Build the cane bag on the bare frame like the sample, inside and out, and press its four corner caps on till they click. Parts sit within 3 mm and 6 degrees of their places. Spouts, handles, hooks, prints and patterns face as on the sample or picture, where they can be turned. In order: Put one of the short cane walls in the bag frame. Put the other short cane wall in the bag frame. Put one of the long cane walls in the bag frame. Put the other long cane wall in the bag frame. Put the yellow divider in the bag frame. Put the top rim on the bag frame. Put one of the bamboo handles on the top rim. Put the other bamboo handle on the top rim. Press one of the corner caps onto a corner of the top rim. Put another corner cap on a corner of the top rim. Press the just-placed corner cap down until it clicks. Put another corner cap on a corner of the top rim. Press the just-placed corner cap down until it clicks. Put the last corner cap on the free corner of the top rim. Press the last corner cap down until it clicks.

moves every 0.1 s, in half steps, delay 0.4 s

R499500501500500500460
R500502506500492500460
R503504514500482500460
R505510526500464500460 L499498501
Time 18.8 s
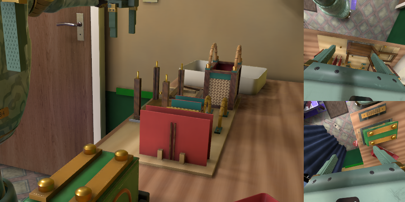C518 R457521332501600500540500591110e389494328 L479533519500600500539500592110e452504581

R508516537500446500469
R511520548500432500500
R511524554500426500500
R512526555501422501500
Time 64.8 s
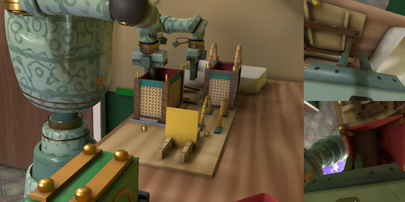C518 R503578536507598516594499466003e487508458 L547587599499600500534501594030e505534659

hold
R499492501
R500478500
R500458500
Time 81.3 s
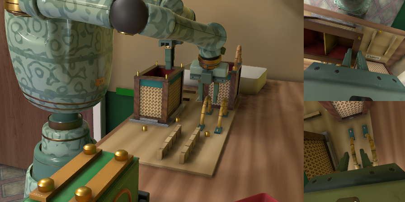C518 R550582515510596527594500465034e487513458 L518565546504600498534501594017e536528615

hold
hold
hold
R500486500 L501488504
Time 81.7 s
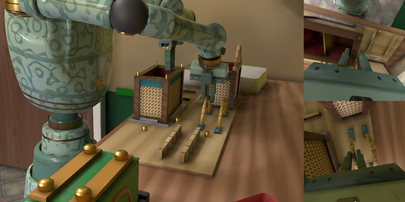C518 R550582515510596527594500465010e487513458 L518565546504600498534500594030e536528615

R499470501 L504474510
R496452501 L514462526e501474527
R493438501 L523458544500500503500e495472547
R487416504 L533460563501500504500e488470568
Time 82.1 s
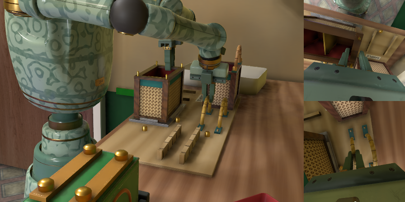C518 R550582515510596527594500465010e487513458 L518565546505600498534500594030e536528615

R480404508 L540464573503500506500e479472579
R467400512 L539472571504500504500e475476572
R454404516 L533480563503500503500e474482562
R442412520 L525486546503500503500e480488542
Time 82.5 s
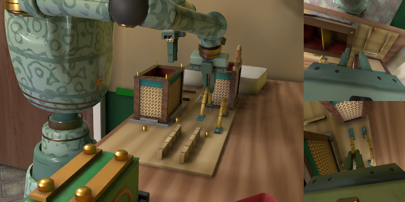C518 R549573515510596527594500465010e487507457 L521558552504600498534501594030e536523621

R429422524 L514490528
R418438530 L507496513
R409456533 L501498504
R400474535500498500500
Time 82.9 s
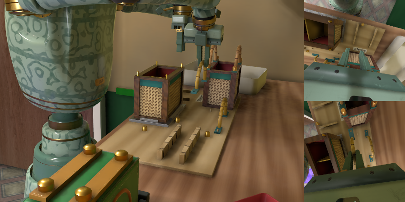C518 R542551518511596527594499465010e484494453 L530552567501600499534501594030e531518637

R399490537
R409500533
R420506530
R445510520
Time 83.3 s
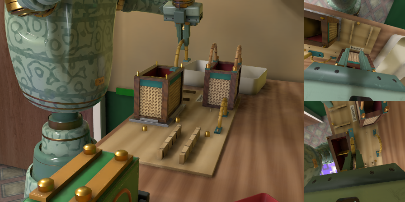C518 R525538524511596527594499465010e480485448 L532550571500600500534500594030e529516640

R466512514
R484510507
hold
hold
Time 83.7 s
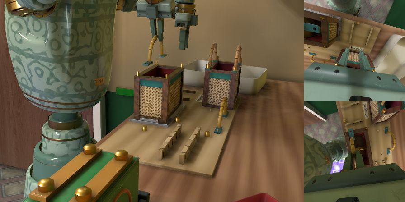C518 R506537531511596526594499466010e478483447 L532550571500600500534500594030e529516640

R500500500
hold
hold
hold
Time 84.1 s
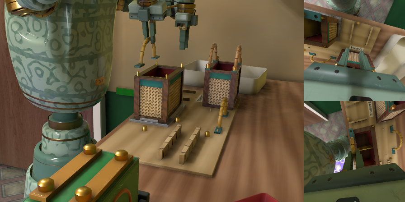C518 R501539532510596527594499466010e479484447 L532550571500600500534500594030e529516640

R499506501499500499500
R497512503
R499514501499500499500
R499514501
R499514501
R500514500
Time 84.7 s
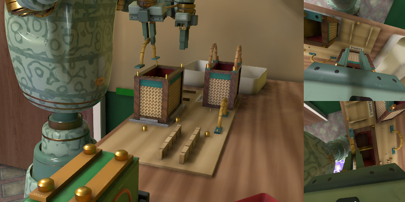C518 R501540533511596526594499466010e479484447 L532550571500600500534500594030e529516640

R500516500
R499516501
hold
R499502499
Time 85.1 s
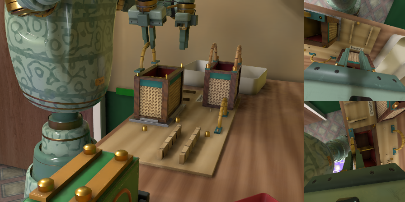C518 R501544533511596526594498466010e480486448 L532550571500600500534500594030e529516640

hold
hold
hold
R499502501499500499524
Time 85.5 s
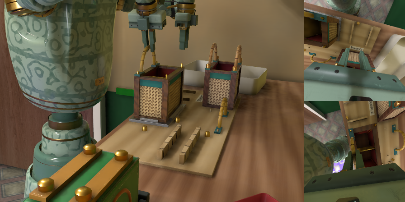C518 R501546533511596526594498466010e480487448 L532550571500600500534500594030e529516640

hold
hold
hold
R499496499 L499500499
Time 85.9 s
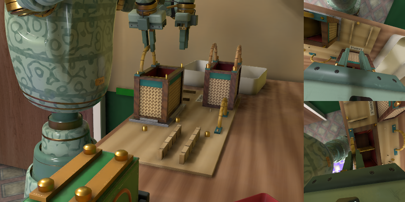C518 R501546533511596526594498466010e480488448 L532550571500600500534500594030e529516640

R499484496 L503500492501506501500
R497472491 L509500480500516503500
R495462472497500503500 L515498463501528504500e522496462
R488460447493500504500 L521500449503536506504e529488447
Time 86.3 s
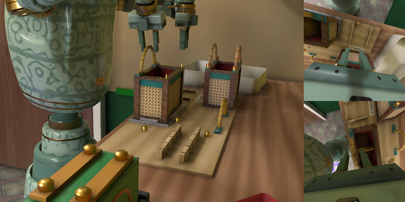C518 R501546533512596526594497466034e480487448 L532550571500600500534500594030e529516640

R483476422490500504500 L529504433504548507500e532488427
R477496402489500505500 L535508421507558507500e532490410
R475510394489500505500 L538516416507562507500e528492403
R473518392489500505500 L538524416508564506500e521496398
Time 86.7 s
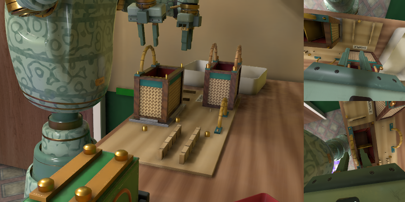C518 R500540528511596524594498466034e478484446 L534551565497600501548500588030e532516635

R473524392487500507500 L541532419510564504500e513502396
R476524392486500508500 L541536419508562503500e504506395
R476524392486500505500 L539542420508562503500e494518397
R475526394486500505500 L541546421508560500500e486524397
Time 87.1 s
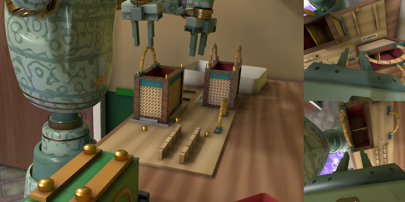C518 R496539507508598517594498466034e466481433 L542554548493599509581501559034e539514616

R477526405487500507500 L538546424510558499500e477528399
R481524421489500505500 L538544427509556497500e468536401
R487522443491500503500 L533538437506548497500
R492518466 L526530452506538497500
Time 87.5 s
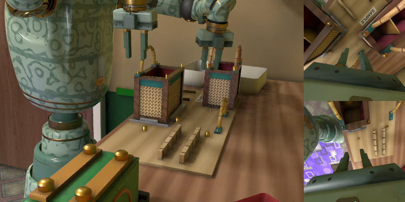C518 R491545484504600507594499466034e450483421 L552562530496598519599501516034e540515593

R495510486 L517522466504526496500
L512516478503518497500
hold
L501502499499502499500
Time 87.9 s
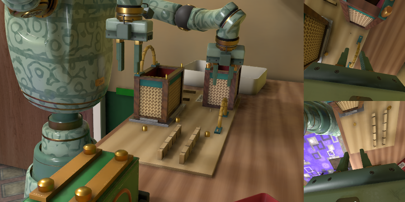C518 R487550468500600501594500466034e438485416 L559571515505596526597501478034e534522571

R501498501499500501500
hold
hold
hold
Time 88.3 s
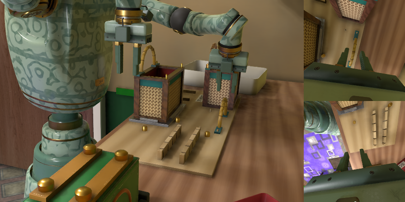C518 R487551467500600501594500466034e437486415 L562573511509596527594501467034e529524563

L499510499
R499500501 L497522497499502499500
L496532496
L497536497
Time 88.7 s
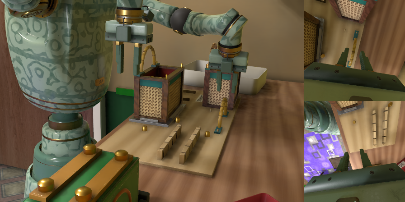C518 R487551467500600500594500466034e437486416 L562573511509596527594500467034e529524563

L499532499
L500522500
L500510500499500499500
hold
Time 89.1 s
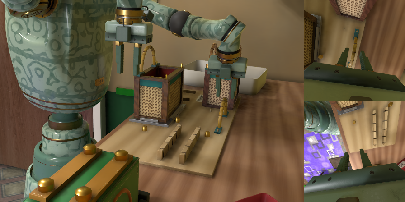C518 R487551467500600500594500466034e437486416 L561579510510596526594500466034e528526563

hold
L497500500500500500466
hold
hold
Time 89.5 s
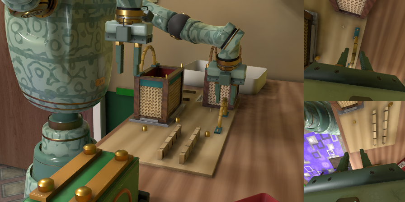C518 R487551467500600500594500466034e437486416 L562583510510596526594499466034e527529563

L500498500
hold
hold
hold
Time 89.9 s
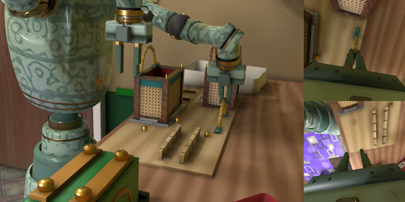C518 R487551467500600500594500466034e437486416 L561583510510596526594499466010e527529563

L499488501
R500500500 L497474503
R508506503500508500500 L486460505
R521512505500518500500 L473448510
R538524508499530499500 L459434515e529460533
R554534512499542499500 L445426520e535436539
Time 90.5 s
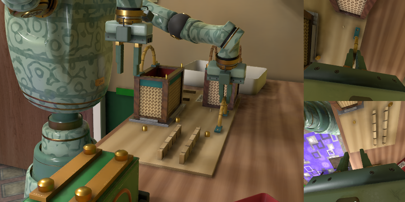C518 R487551467500600500594500466034e437486416 L561581510510596526594499466010e527529563

R570544515500556500500 L435424524e532416539
R582552518501566499500 L432424527e524408533
R587558518500572497500 L430424529
R590558518499574499500 L429424527
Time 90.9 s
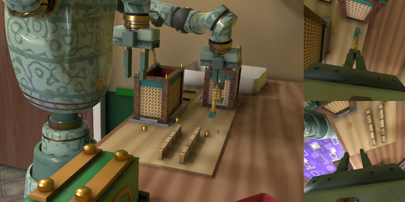C518 R494555468500600500587500450034e442487417 L554569512511596525594498466010e532524568

R590556518499572499500 L430428526
R590558518500570497500 L432432524
R589558517499570496500 L439444523
R586554517497570497500 L449460519
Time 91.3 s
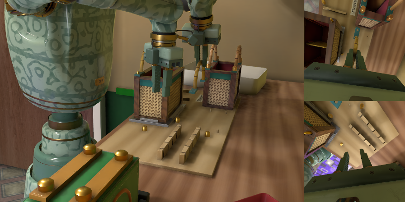C518 R512567472500600500552500414034e457495423 L540553518511596526594498466010e537505576

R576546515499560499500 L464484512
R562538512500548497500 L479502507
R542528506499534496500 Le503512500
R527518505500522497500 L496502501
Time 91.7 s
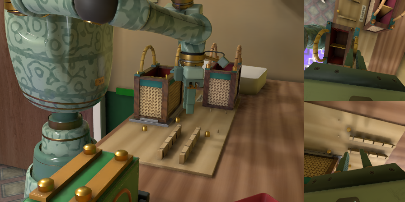C518 R531579476500600500501500400034e472506434 L526540523511596526594499466010e537490579

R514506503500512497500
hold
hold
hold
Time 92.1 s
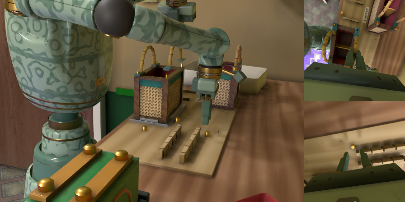C518 R543587478501600500469500405034e480513445 L522540525510596526594499466010e537488580

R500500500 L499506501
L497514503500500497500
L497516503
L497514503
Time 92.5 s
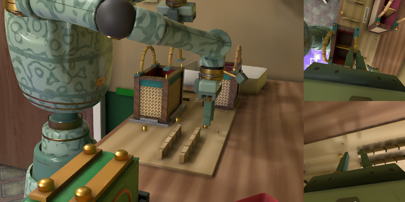C518 R544587479501600500465500406034e481514447 L522540525510596526594499466010e537488580

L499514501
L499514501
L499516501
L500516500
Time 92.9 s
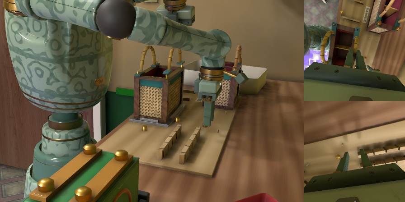C518 R545588479502600500466500406034e481515447 L522543525511596526594498466010e537490580

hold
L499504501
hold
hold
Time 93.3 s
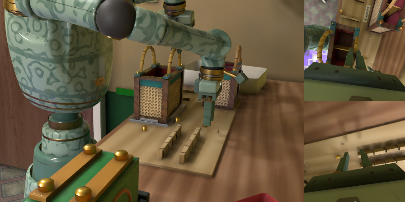C518 R545588479502600500466500406034e481515447 L522547525511596526594498466010e538493580

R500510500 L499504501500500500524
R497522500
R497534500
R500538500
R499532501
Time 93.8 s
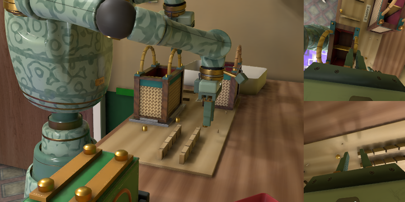C518 R545588479502600500466500406034e481515447 L522547525511596526594498466010e538493580

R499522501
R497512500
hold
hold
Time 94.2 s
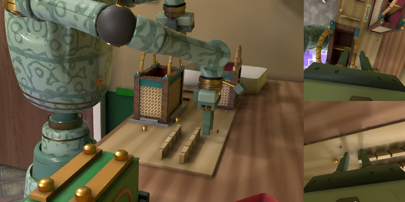C518 R545595478501600500466500406034e481519448 L522547525511596526594498466034e538494580

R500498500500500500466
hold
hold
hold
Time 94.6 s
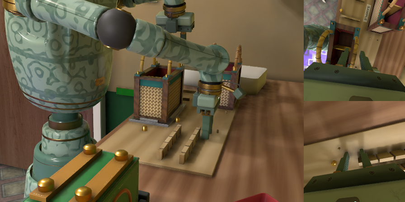C518 R544598478502600500466500406034e481521449 L522547525511596526594498466034e538494580

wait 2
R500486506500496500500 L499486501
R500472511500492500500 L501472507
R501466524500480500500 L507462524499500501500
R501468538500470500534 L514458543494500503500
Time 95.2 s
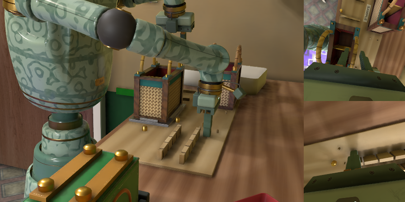C518 R544598478501600500466500406000e481521449 L522547525511596526594498466034e538494580

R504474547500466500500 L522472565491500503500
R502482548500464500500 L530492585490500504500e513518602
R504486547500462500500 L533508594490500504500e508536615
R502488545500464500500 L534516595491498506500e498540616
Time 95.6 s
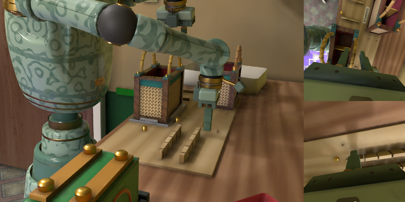C518 R545593481501600500473500404000e482518449 L523542527511596526594498466034e538489583

R502492537500472500500 L533520594491498506500e488548617
R501496527500478500500 L534522595490500504500
R500496514500488500500 L533522597491500503500
R499498504 L531522595491500503500
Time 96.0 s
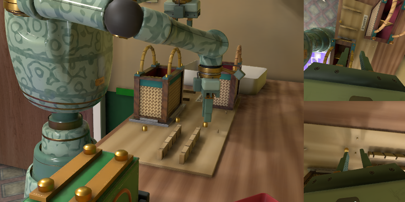C518 R545589491502600500501500400034e485514454 L529540544508598518594498466034e540492605

R500500500500500500500 L533522594490500504500
R500500500 L533520591491500506500
L529518581493500504500
L523514570494500503500
